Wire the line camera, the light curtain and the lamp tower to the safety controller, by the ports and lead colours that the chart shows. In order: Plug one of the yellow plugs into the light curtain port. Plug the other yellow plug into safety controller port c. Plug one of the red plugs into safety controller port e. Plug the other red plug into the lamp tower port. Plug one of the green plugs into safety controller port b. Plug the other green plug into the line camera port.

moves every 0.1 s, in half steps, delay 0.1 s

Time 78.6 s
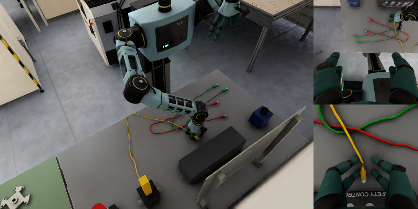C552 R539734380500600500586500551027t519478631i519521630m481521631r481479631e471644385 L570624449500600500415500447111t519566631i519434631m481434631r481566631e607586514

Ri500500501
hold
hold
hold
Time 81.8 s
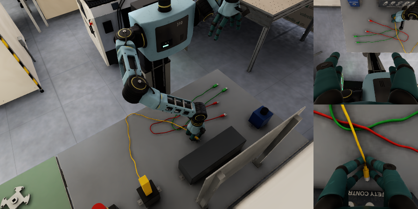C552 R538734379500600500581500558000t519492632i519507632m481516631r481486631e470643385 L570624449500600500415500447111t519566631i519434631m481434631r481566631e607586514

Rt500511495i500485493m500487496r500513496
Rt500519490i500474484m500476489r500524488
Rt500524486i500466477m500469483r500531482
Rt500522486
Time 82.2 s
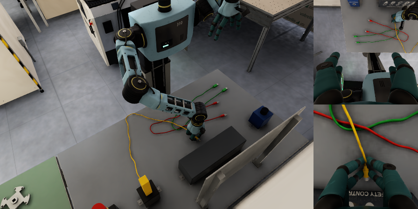C552 R538734379500600500581500558000t519494632i519506632m481512630r481488631e470644385 L570624449500600500415500447111t519566631i519434631m481434631r481566631e607586514

hold
Rt500521487
hold
R498492500
R498474500500504500500
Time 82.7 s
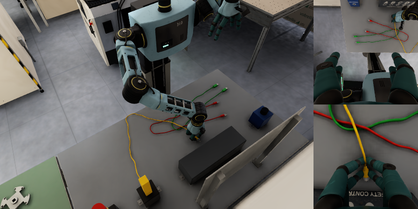C552 R538734379500600500581500558000t519495631i519505631m481512630r481489630e470644385 L570624449500600500415500447111t519566631i519434631m481434631r481566631e607586514

R506456496500510500500
R516444492500518500500
R530450487500522500500
R540462481500520500500
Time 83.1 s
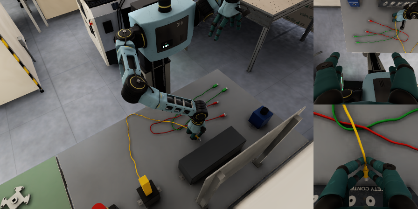C552 R539728378500600500584500554000t519495631i519505631m481512630r481489630e470641384 L570624449500600500415500447111t519566631i519434631m481434631r481566631e607586514

R536478483500514500500
hold
R510496496
R502498500
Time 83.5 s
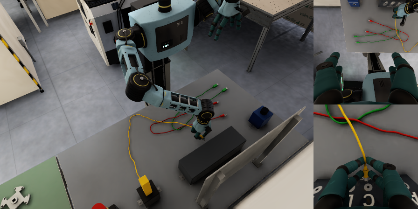C552 R544725375500600500588500547000t519495631i519505631m481512630r481489630e474640385 L570624449500600500415500447111t519566631i519434631m481434631r481566631e607586514

hold
hold
hold
R504500496
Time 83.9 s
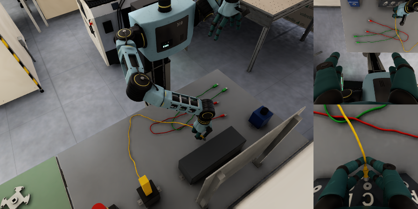C552 R545725375500600500588500547000t519495631i519505631m481512630r481489630e474640385 L570624449500600500415500447111t519566631i519434631m481434631r481566631e607586514

R508500490
R510500486
R510500482
R512500482
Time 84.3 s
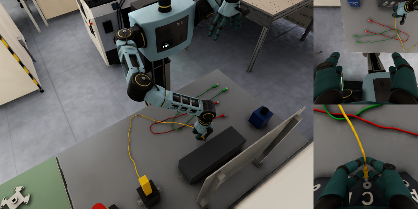C552 R546725374500600500588500547000t519495631i519505631m481512630r481489630e475641386 L570624449500600500415500447111t519566631i519434631m481434631r481566631e607586514

R512498482
R512498482
R510498482
R512498480
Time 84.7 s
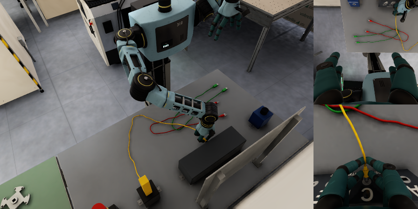C552 R547725371500600501588500547000t519495631i519505631m481512630r481489630e478642387 L570624449500600500415500447111t519566631i519434631m481434631r481566631e607586514

R511498478498500498500
R512498480
hold
hold
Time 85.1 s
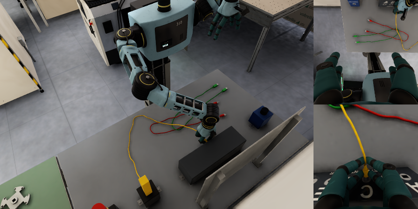C552 R549725369500600501588500547000t519495631i519505631m481512630r481489630e480643388 L569624450500600500415500447111t519566631i519434631m481434631r481566631e607586513

hold
hold
hold
hold
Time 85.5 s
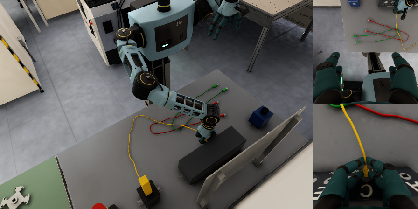C552 R549725369500600501588500547000t519495631i519505631m481512630r481488631e480643388 L569624450500600500415500447111t519566631i519434631m481434631r481566631e607586513

hold
hold
R500500498
R496498504
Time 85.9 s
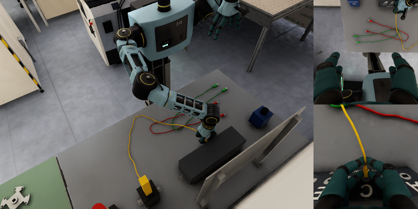C552 R549725369500600501588500547000t519495631i519505631m481512630r481488631e480643388 L569624450500600500415500447111t519566631i519434631m481434631r481566631e607586513

R494498506
hold
hold
hold
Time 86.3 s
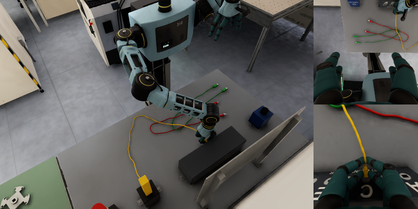C552 R549725369500600500588500547000t519495631i519505631m481512630r481489630e479642387 L570624449500600500415500447111t519566631i519434631m481434631r481566631e607586514

hold
hold
hold
hold
